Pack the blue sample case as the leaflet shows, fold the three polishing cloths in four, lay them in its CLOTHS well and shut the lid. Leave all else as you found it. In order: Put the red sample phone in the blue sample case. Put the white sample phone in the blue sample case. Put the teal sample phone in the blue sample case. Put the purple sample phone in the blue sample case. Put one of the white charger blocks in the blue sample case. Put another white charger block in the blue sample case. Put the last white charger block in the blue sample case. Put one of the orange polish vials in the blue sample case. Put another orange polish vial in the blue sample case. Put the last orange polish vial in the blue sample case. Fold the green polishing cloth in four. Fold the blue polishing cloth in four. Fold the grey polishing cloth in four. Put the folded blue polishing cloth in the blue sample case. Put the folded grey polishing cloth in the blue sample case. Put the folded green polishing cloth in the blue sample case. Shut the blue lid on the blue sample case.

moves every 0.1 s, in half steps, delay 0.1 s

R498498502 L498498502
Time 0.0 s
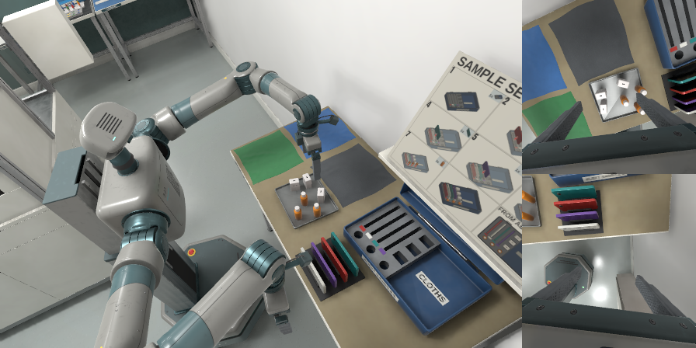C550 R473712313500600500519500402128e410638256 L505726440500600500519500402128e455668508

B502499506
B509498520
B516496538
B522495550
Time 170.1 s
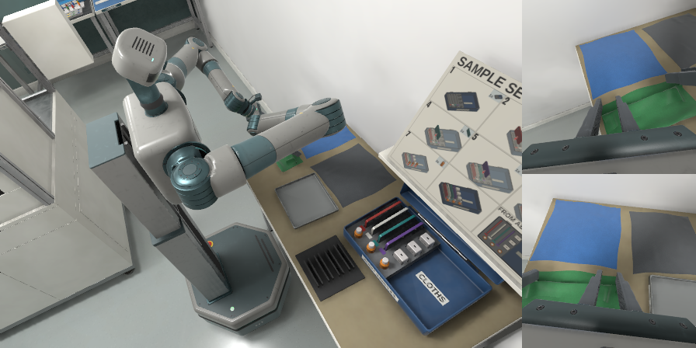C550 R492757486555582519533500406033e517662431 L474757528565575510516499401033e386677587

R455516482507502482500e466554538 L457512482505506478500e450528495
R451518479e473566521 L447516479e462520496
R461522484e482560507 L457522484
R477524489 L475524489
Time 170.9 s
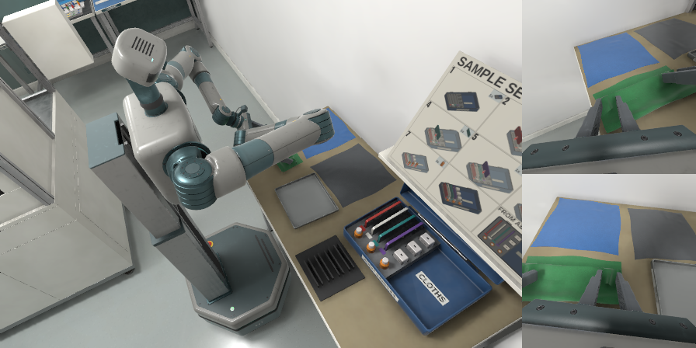C550 R483763483561577521532500405033e511675436 L465762525573568510514500401033e378682585

hold
R498502498 L498502498
R498506498 L498506498
R498510498 L496510498
R496510496 L496510498
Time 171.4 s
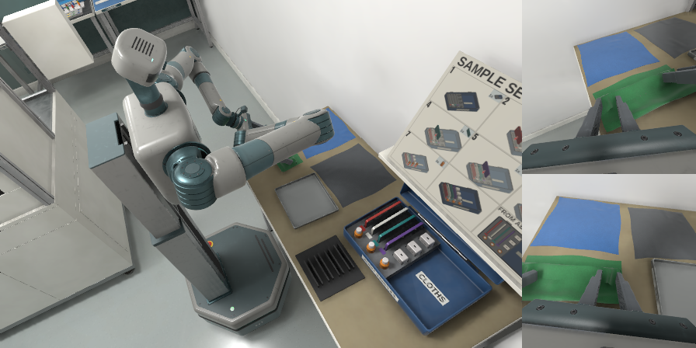C550 R483764483561577521532500405033e511676436 L465763525572568510514500401033e378683585

L496508498
R498502498
R500500498500500500497
hold
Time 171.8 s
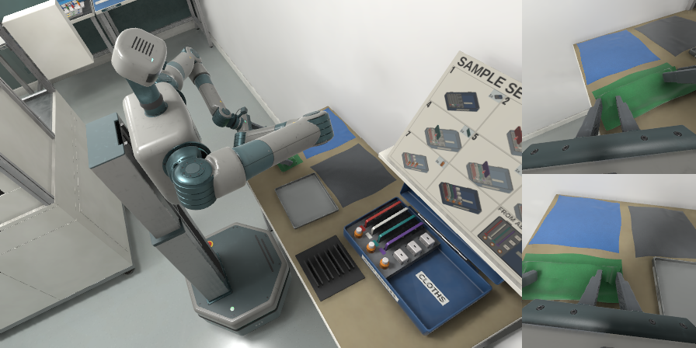C550 R483765483561577521532500405030e511677436 L464765525572568510514500401033e378684585

hold
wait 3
R498498498500500500496 L500498498500500500493
hold
hold
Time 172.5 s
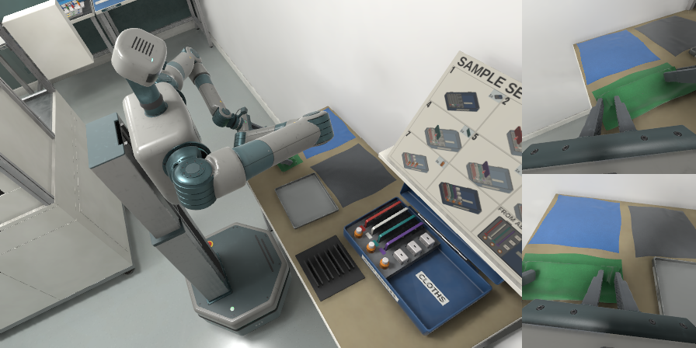C550 R483765483561577521532500405026e511677435 L464765525572568510514500401026e378684585

hold
R500498498500500500493 L498498498500500500493
hold
hold
hold
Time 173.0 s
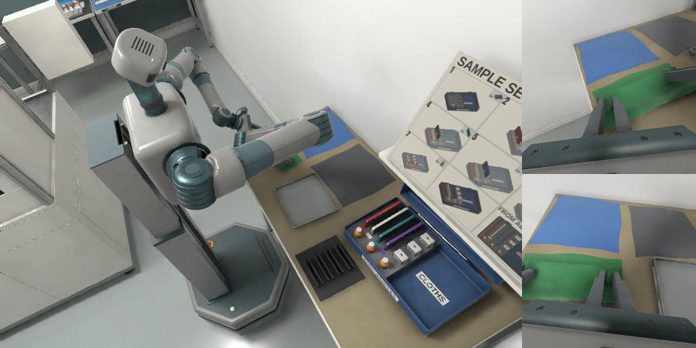C550 R483765483561577521532500405019e511677435 L464765525572568510514500401019e378684585

R498498498500500500493 L500498498500500500493
hold
hold
hold
R500498498502500498494 L498498498500500500494
